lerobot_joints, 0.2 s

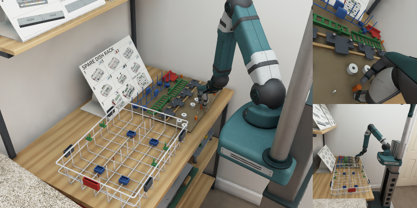R joints 34 44 133 -33 0, 427 -232 45, 0 0 -100, 83 -56 0, 11, tips 15 29 125, 15 65 126, 6 44 75. Torso joints 751. Base. Camera -190 963 998, 49 -65 -58, -79 -61 0
{"j1.pos": 34.3, "j2.pos": 43.7, "j3.pos": 132.8, "j4.pos": -33.4, "j5.pos": -0.1, "grip.pos": 11, "thumb_x.pos": 15.0, "thumb_y.pos": 28.6, "thumb_z.pos": 124.7, "index_x.pos": 15.4, "index_y.pos": 64.8, "index_z.pos": 125.6, "middle_x.pos": 6.3, "middle_y.pos": 43.6, "middle_z.pos": 74.5, "t1.pos": 751.5, "forward.pos": 0.0, "left.pos": 0.0, "turn_left.pos": 0.0}

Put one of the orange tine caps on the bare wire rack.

{"j1.pos": 34.1, "j2.pos": 45.8, "j3.pos": 131.9, "j4.pos": -34.8, "j5.pos": 0.1, "grip.pos": 11, "thumb_x.pos": 14.5, "thumb_y.pos": 28.6, "thumb_z.pos": 124.8, "index_x.pos": 14.9, "index_y.pos": 65.3, "index_z.pos": 125.8, "middle_x.pos": 6.3, "middle_y.pos": 43.5, "middle_z.pos": 74.5, "t1.pos": 751.6, "forward.pos": 0.1, "left.pos": 0.0, "turn_left.pos": 0.0}
